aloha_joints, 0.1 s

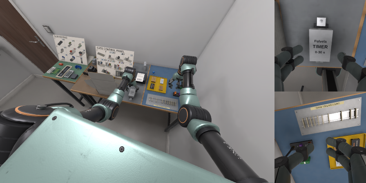R joints 48 -16 54 -11 -103 -81, 633 -94 1119, 0 0 -100, 0 100 0, 22, tips 0 -20 145, 12 19 147, -12 19 147. L joints 28 1 66 1 -94 96, 570 249 984, 0 0 -100, 12 -99 0, 65, tips 0 42 146, 12 -41 147, -12 -40 147. Torso joints 945. Base. Camera 122 26 1695, 52 20 -83, 35 -94 0
[0.496, 0.023, 1.149, 0.019, -1.642, 1.680, 0.52, 0.000, 0.042, 0.146, 0.012, -0.041, 0.147, -0.012, -0.040, 0.147, 0.843, -0.274, 0.944, -0.187, -1.801, -1.406, 0.18, 0.000, -0.020, 0.145, 0.012, 0.019, 0.147, -0.012, 0.019, 0.147, 0.945, 0.000, 0.000, 0.000]

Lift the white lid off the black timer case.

[0.506, 0.024, 1.099, 0.020, -1.603, 1.683, 0.52, 0.000, 0.041, 0.146, 0.012, -0.041, 0.147, -0.012, -0.040, 0.147, 0.844, -0.274, 0.942, -0.187, -1.800, -1.406, 0.19, 0.000, -0.021, 0.146, 0.012, 0.020, 0.147, -0.012, 0.020, 0.147, 0.945, 0.000, 0.000, 0.000]
